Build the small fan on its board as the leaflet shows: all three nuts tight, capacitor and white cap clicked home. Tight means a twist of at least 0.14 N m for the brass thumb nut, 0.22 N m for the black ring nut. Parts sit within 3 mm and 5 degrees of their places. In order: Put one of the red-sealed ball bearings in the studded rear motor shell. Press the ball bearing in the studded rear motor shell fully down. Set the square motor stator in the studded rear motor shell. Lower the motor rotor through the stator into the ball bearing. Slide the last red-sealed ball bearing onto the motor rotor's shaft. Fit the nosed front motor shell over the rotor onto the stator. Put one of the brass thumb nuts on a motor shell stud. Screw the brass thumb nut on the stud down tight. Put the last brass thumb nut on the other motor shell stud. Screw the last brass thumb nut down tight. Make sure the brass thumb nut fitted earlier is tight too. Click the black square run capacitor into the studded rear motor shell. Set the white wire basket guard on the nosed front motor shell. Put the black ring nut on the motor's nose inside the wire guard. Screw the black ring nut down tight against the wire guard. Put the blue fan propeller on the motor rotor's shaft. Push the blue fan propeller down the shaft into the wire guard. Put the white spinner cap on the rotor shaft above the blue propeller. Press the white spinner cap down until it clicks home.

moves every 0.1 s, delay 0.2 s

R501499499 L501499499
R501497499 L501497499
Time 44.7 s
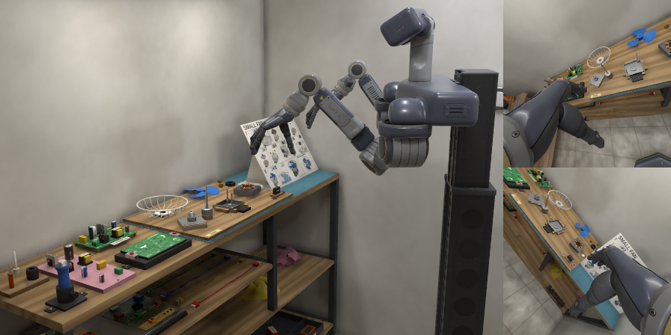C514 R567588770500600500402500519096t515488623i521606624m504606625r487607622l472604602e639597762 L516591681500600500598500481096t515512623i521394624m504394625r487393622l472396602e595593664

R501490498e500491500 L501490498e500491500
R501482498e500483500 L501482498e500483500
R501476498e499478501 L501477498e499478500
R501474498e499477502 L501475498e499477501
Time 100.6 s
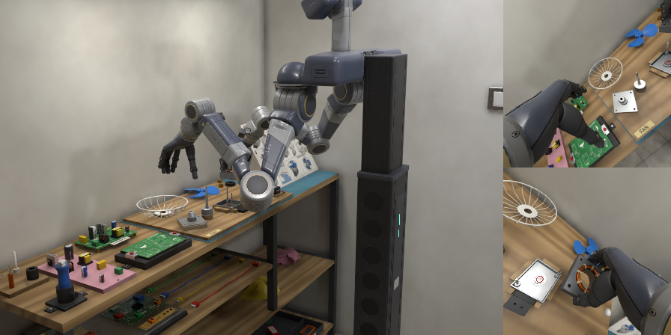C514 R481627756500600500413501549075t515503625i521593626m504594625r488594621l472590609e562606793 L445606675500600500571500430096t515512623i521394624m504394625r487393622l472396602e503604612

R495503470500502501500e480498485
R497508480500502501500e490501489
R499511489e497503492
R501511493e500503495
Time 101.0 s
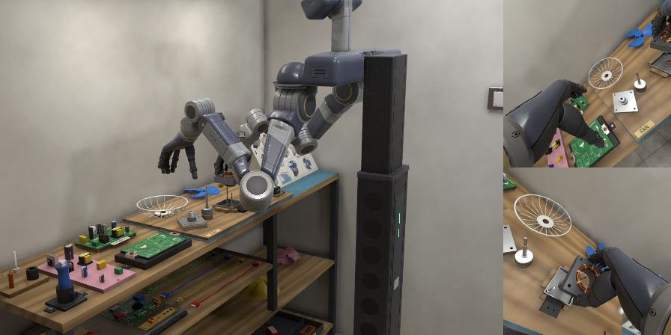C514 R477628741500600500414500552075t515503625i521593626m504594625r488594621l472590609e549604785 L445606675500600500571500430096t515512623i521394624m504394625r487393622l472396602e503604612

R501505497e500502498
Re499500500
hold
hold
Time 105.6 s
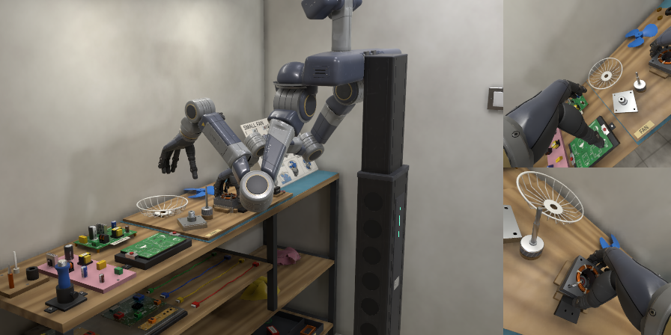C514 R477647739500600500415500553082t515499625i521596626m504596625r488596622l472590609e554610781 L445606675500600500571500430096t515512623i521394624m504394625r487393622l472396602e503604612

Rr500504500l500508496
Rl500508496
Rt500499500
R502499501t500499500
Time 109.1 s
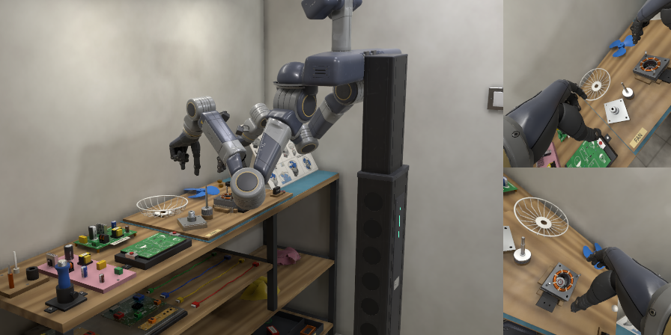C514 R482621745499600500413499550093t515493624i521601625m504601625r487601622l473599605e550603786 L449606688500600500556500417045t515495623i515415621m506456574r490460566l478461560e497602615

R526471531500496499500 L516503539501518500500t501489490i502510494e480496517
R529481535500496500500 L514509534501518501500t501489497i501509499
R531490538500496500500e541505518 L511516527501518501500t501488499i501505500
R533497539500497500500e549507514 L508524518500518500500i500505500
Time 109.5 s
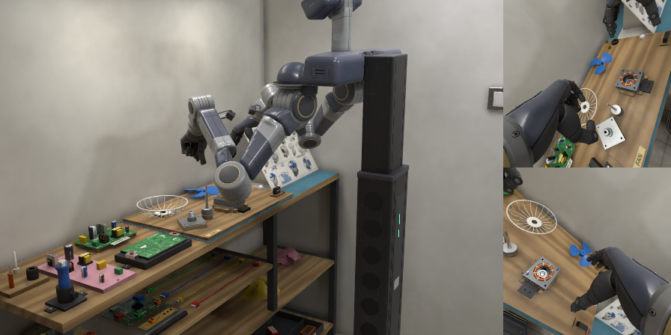C514 R493606760499600500410500544093t515493624i521601625m504601625r488601622l473599605e559601796 L456608708500600500528500404021t517479606i517429608m506456574r490460566l478461560e485600623

R533500539500497500500 L505532509500517500500t500498500i500502499
R532499539500497500500 L503532504501515500500t500495497i502512495m500500498r500500498l501500498
R531499538500497499500 L501525500501511500500t500501500i500502500m499500500r500500499l501500500
R530500537500497499500 L500516499500506500500t501500500i500500501m500500501
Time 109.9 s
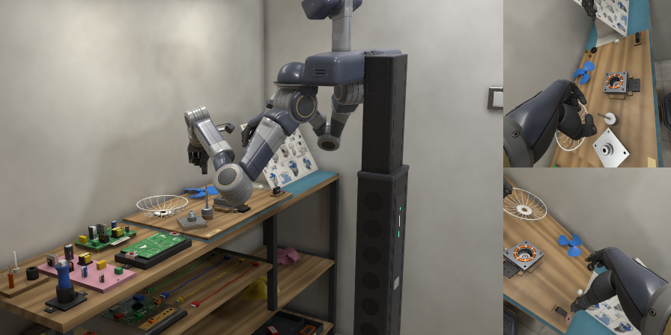C514 R506605775499600499408499540093t515493624i521601625m504601625r488601622l473599605e576604800 L459619713500600500505500400012t517472606i517434607m506456574r490460566l478461560e486602626

R529500535500497500500e540505490 L501507499500503500500t501491497i501508498m500500499r500500499l500500499
R524500529501497500500e532502492 Lt500500501i500499501m500500501r500500501l500500501
R517500521 L501499500m500500501l500500501
R510500512500499500500 Lm500500501l500500501
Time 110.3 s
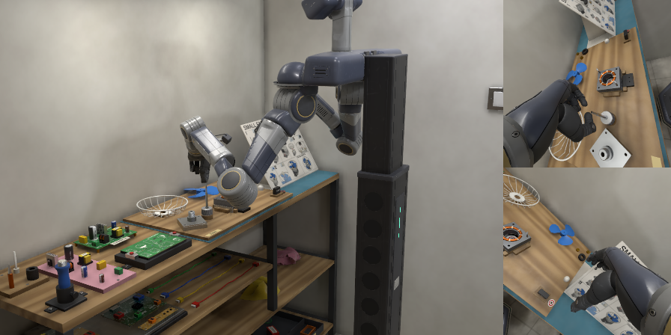C514 R518605791499600499407499536093t515493624i521601625m504601625r488601622l473599605e596608796 L459625713500600500496500400002t518466604i519441605m506456573r490460565l479461559e489605626

R505499505
L500499499
hold
hold
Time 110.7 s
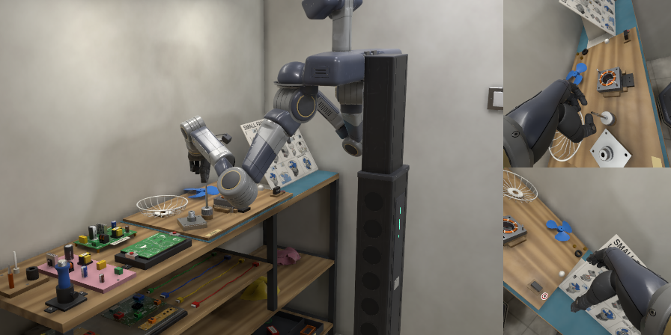C514 R522605796499600499406499534093t515493624i521601625m504601625r488601622l473599605e602608794 L459625713500600500496500400010t518471607i518436608m506456574r490460566l479461560e489605627

R501500499
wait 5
R500499499 L500500499
hold
R501500499
hold
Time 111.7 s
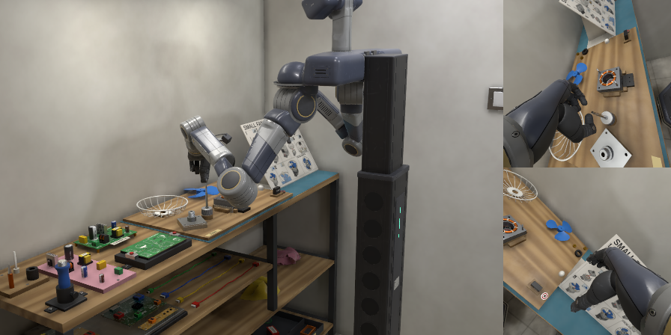C514 R522605796499600499406500534093t515493624i521601625m504601625r488601622l473599605e602608794 L458625713500600500496500400010t518471607i518436608m506456574r490460566l479461560e489605627

hold
hold
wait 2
L500507499
L500514499500499500500
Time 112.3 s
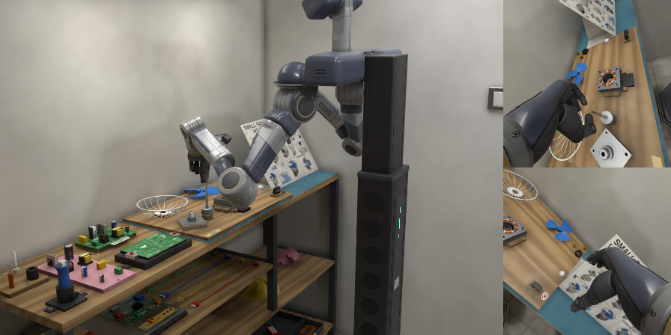C514 R522605796499600499406500534093t515493624i521601625m504601625r488601622l473599605e602608794 L458625713500600500496500400010t518471607i518436608m506456574r490460566l479461560e489605627

L501516500
L501515500e506504499
L501515499
L500515499
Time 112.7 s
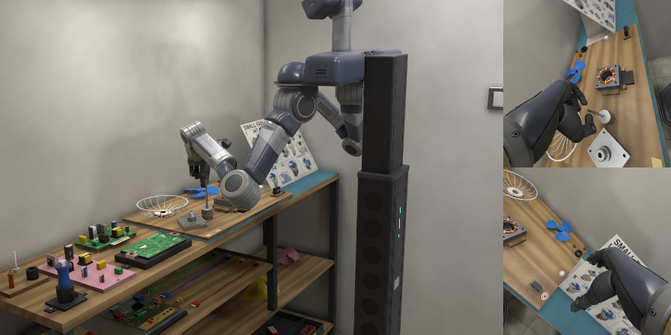C514 R522605796499600499406500534093t515493624i521601625m504601625r488601622l473599605e602608794 L458630713500600500497500400010t518471607i518436608m506456574r490460566l479461560e492607627

L501515499
L501513500
L501507500500500501500
hold
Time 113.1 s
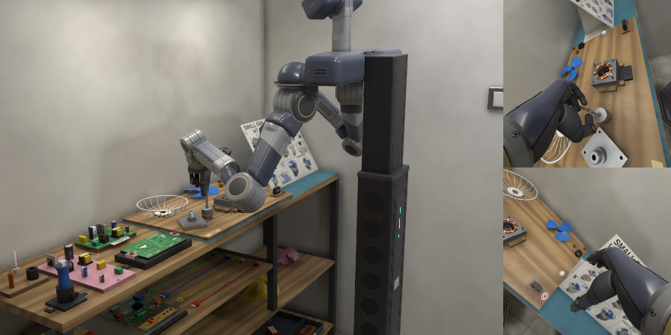C514 R522605796499600499406500534093t515493624i521601625m504601625r488601622l473599605e602608794 L458637713500600500497500400010t518471607i518436608m506456574r490460566l479461560e495609627

hold
Lt500496500i500504500
Lt500495500i500505500
Li500505500
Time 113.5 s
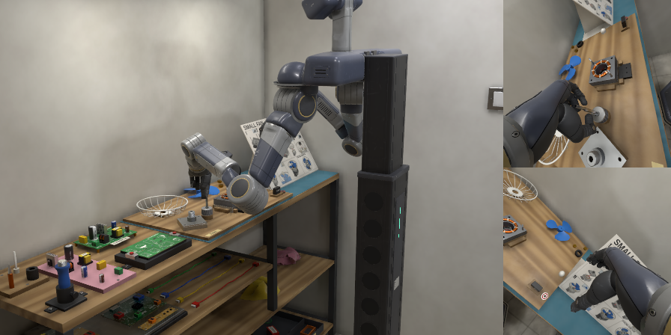C514 R522605796499600499406500534093t515493624i521601625m504601625r488601622l473599605e602608794 L458639713500600500497500400010t518471607i518436608m506456574r490460566l479461560e496610627

Lt500497500i501505500
Li501505500
Lt500501500i501505500
Lt500503500i500505500
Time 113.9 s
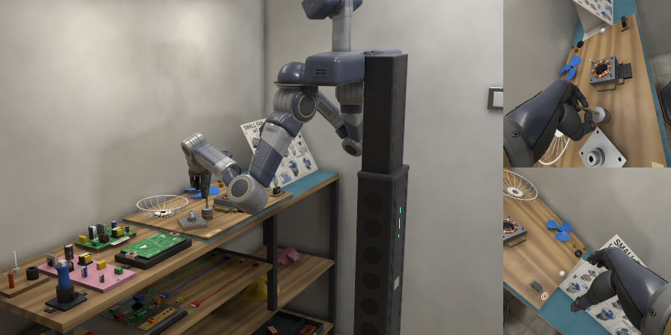C514 R522605796499600499406500534093t515493624i521601625m504601625r488601622l473599605e602608794 L458639713500600500497500400001t517466607i519442608m506457574r490460566l479461560e496610627

Lt500500499i500501499
Lt500497498i500502498m500500499r500500498l500500499
Lt501494497i501504497m500500497r500500497l501500497
Lr500500497
Lt501495498i501505497m500500497r500500497l501500497
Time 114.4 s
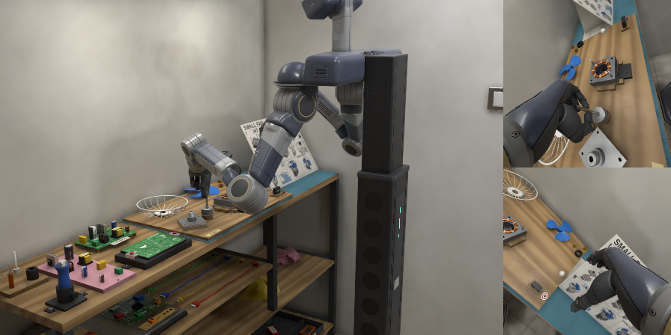C514 R522605796499600499406500534093t515493624i521601625m504601625r488601622l473599605e602608794 L458639713500600500497500400000t517466606i519446607m506457574r490460565l479461559e496610627

L501498499i501505498m500500497r500500497
L501495499m500500497r500500497l500500498
L500491499t500495498m500500497r500500497l500500498
L500488500
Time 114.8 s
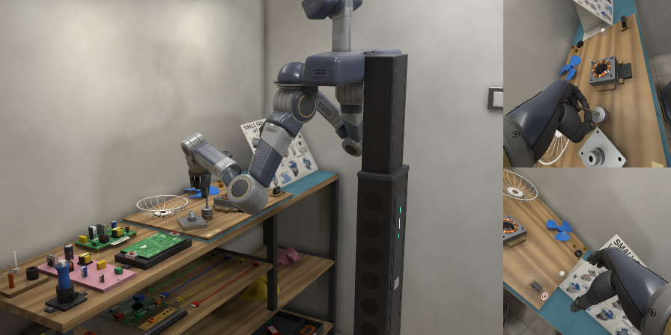C514 R522605796499600499406500534093t515493624i521601625m504601625r488601622l473599605e602608794 L458639713500600500497500400000t518465606i519446608m506456569r490460561l479461556e496610627

L501486500t500494498i501506497m500500497r500499497l500499498
L501480499
L501476499m500500497l500499498
L501478500
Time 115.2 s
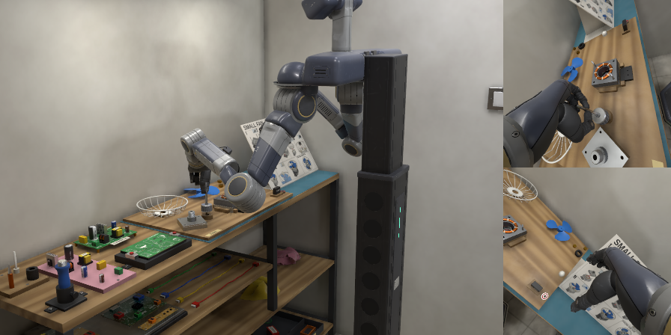C514 R522605796499600499406500534093t515493624i521601625m504601625r488601622l473599605e602608794 L458634713499600500497500400000t517465606i520447608m506456567r491460559l479460554e494609627

L501484500m500499498r499499499l500499499
L501490499
hold
Lr500498499l500499499
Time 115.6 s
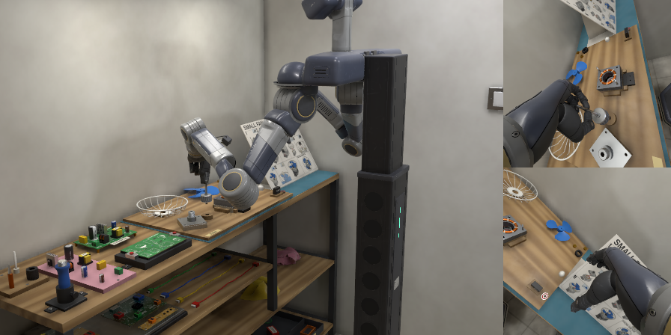C514 R522605796499600499406500534093t515493624i521601625m504601625r488601622l473599605e602608794 L458626713499600500497500400000t517465607i520447608m506456563r490459557l479459552e490606627

hold
hold
hold
L501499500
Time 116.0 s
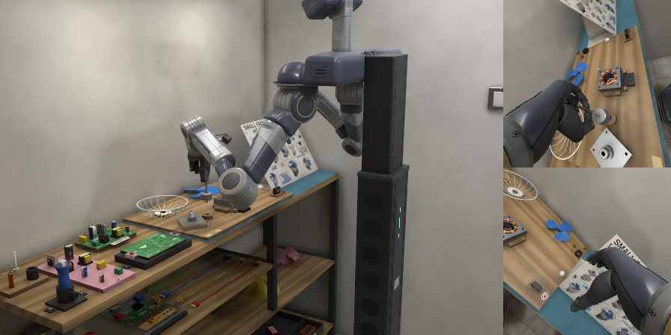C514 R522605796499600499406500534093t515493624i521601625m504601625r488601622l473599605e602608794 L458625713500600500497500400000t517465607i520447608m506455563r490457556l478458551e489605627

hold
hold
L504498508e494497503
L507496518501500500500e490496508
L511495527e487497514
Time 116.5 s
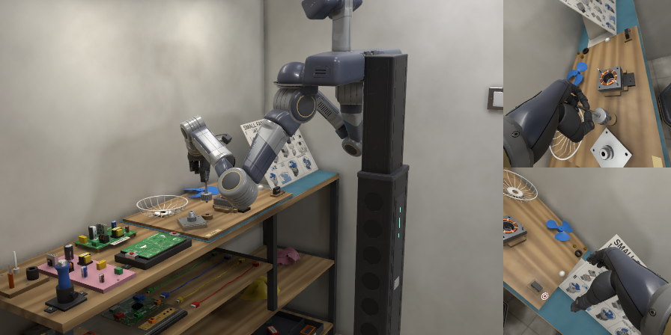C514 R522605796499600499406500534093t515493624i521601625m504601625r488601622l473599605e602608794 L458625714500600500497500400000t517465607i520447608m506455563r490457556l478458551e489605627

L515494534502500500500e486498519
L522494537503500500500e488500522
L527496535e491501522
L529498529502500500500e495503519
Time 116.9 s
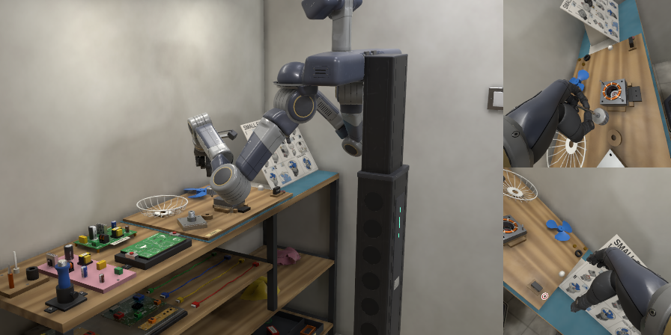C514 R522605796499600499406500534093t515493624i521601625m504601625r488601622l473599605e602608794 L465623729500600503496503400000t517465607i520447608m506455563r490457556l478458551e483604635

L527500523502500501500e499505515
L519505514502500501500e503506508
L510509506
L504506501
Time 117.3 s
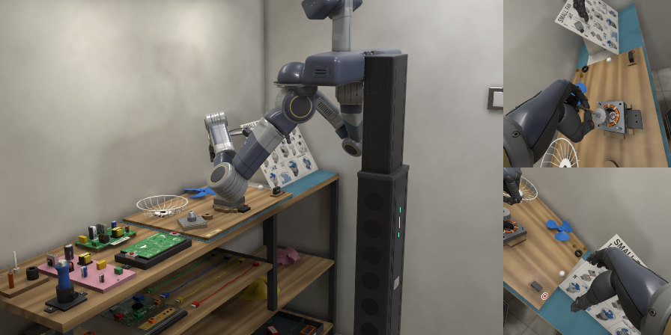C514 R522605796499600499406500534093t515493624i521601625m504601625r488601622l473599605e602608794 L475623740499600505496505400000t517465607i520447608m506455563r490457556l478458551e482605641

L500501499501500500500
hold
L501499499t502494497i500506496
hold
